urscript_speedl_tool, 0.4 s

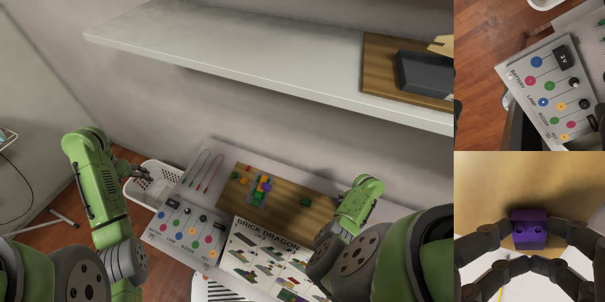R 567 869 283, 20 98 0, 0 0 100, 25, tips 18 -21 146, 18 21 146, -18 5 140, -18 -5 140. L -358 620 286, 0 100 0, 81 0 58, 126, tips 18 74 147, 18 -74 147, -18 -74 147, -18 74 147. Base. Camera 903, 0 81 58, 100 0 0

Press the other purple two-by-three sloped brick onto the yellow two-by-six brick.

speedl(in_tool([-0.006, 0.001, -0.046, 0.00, 0.00, -0.01]), a=5) # right
rq_move(236) # right
set_thumb([0.000, 0.017, -0.010]) # right
set_index([0.000, -0.019, -0.015]) # right
set_middle([0.000, -0.013, -0.005]) # right
set_ring([0.000, 0.013, -0.006]) # right
speedl(in_tool([0.000, 0.000, 0.000, 0.00, 0.00, 0.00]), a=5) # left
rq_move(0) # left
set_thumb([0.000, 0.000, 0.000]) # left
set_index([0.000, 0.000, 0.000]) # left
set_middle([0.000, 0.000, 0.000]) # left
set_ring([0.000, 0.000, 0.000]) # left
set_base([0.000, 0.000, 0.000])
